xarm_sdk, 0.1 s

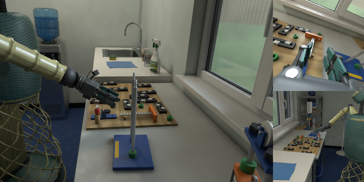R 752 -154 125, 83 31 -47, 37 -93 4, 46. Base. Camera 1065 -972 494, -23 91 -35, 97 26 4
arm.set_servo_cartesian([752.1, -153.8, 125.4, 174.9, -62.1, 26.0])
arm.set_gripper_position(347)
base.move(0.0, 0.0, 0.0)

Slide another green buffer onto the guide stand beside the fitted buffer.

arm.set_servo_cartesian([730.1, -103.8, 120.1, 175.6, -58.6, 23.4])
base.move(-0.1, 0.0, 0.0)
